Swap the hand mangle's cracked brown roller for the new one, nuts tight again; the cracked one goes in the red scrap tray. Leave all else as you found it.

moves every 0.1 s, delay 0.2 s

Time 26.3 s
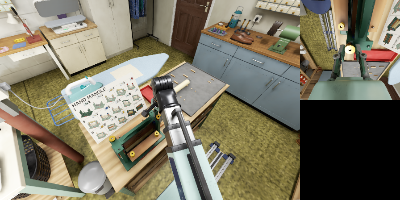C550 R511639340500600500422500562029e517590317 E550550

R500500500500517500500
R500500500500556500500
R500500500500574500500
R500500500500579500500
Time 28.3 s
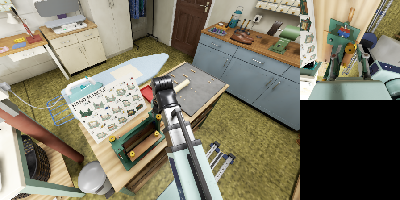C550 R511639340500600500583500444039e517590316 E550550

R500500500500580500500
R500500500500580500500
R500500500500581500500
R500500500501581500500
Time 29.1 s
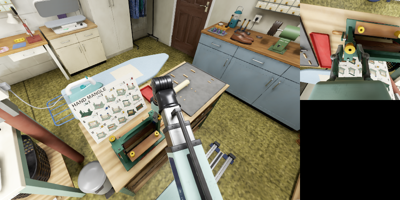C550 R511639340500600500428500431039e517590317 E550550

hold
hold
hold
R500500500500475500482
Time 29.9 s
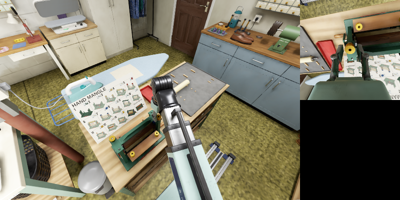C550 R511639340500600500423500437034e517590317 E550550

R500500500500419500500
R500500500500419500500
R500500500499419500490
R500500500499419500500
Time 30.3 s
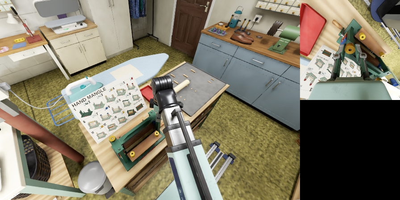C550 R511639340500600500499500400028e517590316 E550550

R500500500500419500500
R500500500500419500500
R500500500500419500500
R500500500500419500500
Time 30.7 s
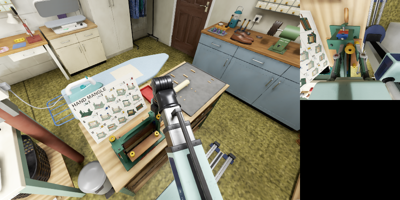C550 R511639340500600500578500437028e517590316 E550550

R500500500500419500500
R500500500500419500500
R500500500500419500500
R500500500500419500500
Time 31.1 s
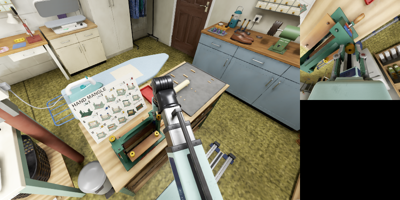C550 R511639340500600500598500522028e518590316 E550550

R500500500500419500500
R500500500500419500500
R500500500500419500500
R500500500500419500500
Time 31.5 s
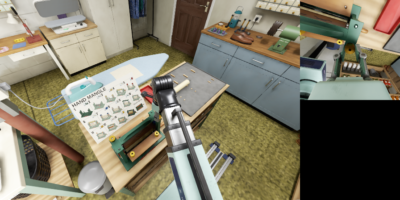C550 R511639340500600500543500590028e518590317 E550550

R500500500500419500500
R500500500500420500500
R500500500500420500500
R500500500500419500500
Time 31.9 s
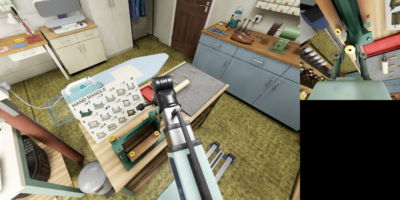C550 R511639340500600500456500590028e517590317 E550550

R500500500500427500511
R500500500500469500500
R500500500500518500500
R500500500500556500500
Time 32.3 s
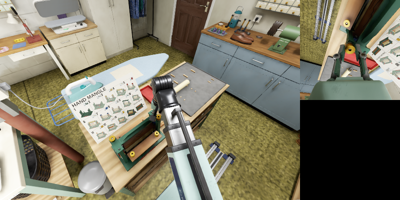C550 R511639340500600500403500523028e517589317 E550550

R500500500500574500500
R500500500500579500500
R500500500500580500500
R500500500500581500500
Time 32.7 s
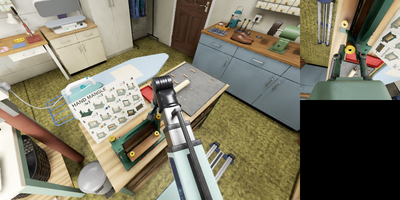C550 R511639340500600500411500546028e517589317 E550550

R500500500500581500500
R500500500500581500500
R500500500500581500500
R500500500500581500500
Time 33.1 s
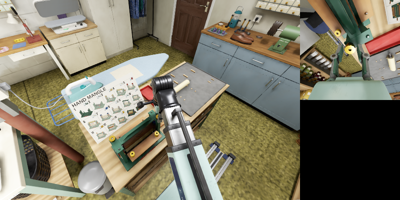C550 R511639340500600500491500600039e518589316 E550550

R500500500500581500500
R500500500500580500500
R500500500500580500500
R500500500500580500500
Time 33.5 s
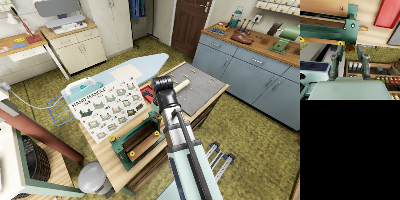C550 R511639340500600500573500569039e517589316 E550550

R500500500500581500500
R500500500500581500500
R500500500500581500500
R500500500500581500500
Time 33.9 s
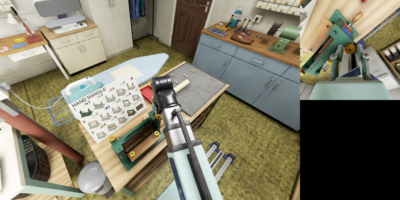C550 R511639340500600500599500487039e517589316 E550550

R500500500500581500500
R500500500500581500500
R500500500500581500500
R500500500500581500500
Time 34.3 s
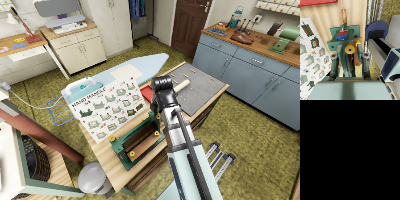C550 R511639340500600500560500420039e517589317 E550550

R500500500501581500500
R500500500501580500500
R500500500501576500500
R500500500500556500500
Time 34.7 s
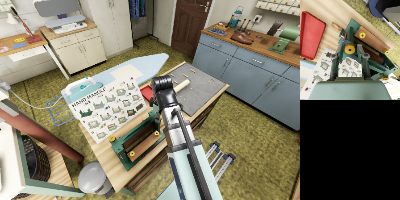C550 R511639340500600500464500407039e517589317 E550550

hold
hold
hold
hold
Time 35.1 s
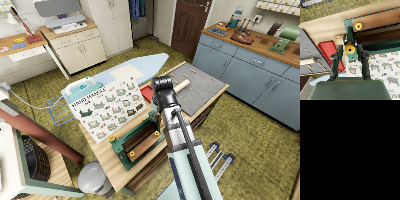C550 R511639340500600500413500451039e517589317 E550550

hold
R500500500500475500482
R500500500500450500500
R500500500500430500500
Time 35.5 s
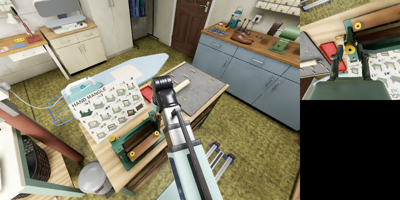C550 R511639340500600500412500453039e517589317 E550550

R500500500500422500500
R500500500500420500500
R500500500500419500500
R500500500500419500490
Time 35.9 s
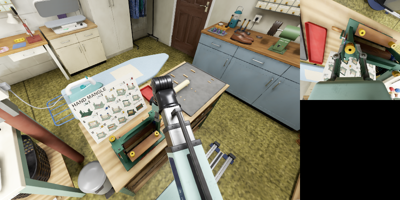C550 R511639340500600500466500406029e517589317 E550550

R500500500500419500500
R500500500499419500500
R500500500499419500500
R500500500499419500500
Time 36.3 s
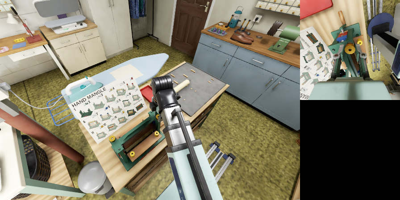C550 R511639340500600500553500415029e517589316 E550550

R500500500500419500500
R500500500500419500500
R500500500500420500500
R500500500500420500500
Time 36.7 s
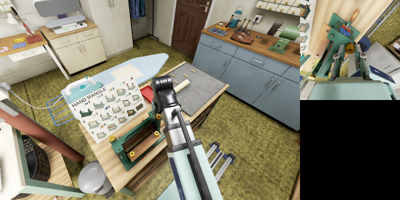C550 R511639340500600500599500489029e517589317 E550550

R500500500500419500500
R500500500500419500500
R500500500500419500500
R500500500500419500500
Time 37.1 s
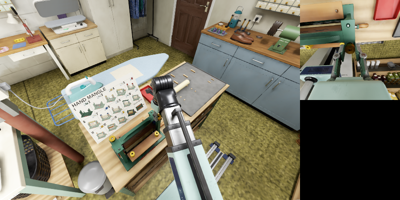C550 R511639340500600500571500571029e517589317 E550550

R500500500500419500500
R500499500500419500500
R500499500500419500500
R500499500500419500500
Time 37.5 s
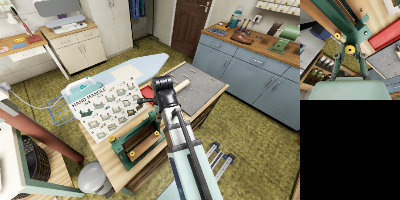C550 R511639340500600500489500599029e517589317 E550550

R500499500500419500500
R500499500500419500500
R500499500500424500500
R500499500500445500500
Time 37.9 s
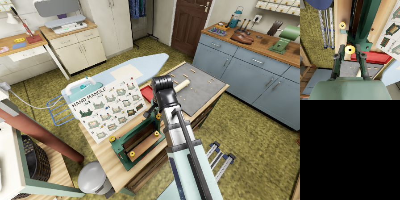C550 R511639340500600500422500562029e517589317 E550550

R500499500500469500500
hold
hold
R500500500500499500500
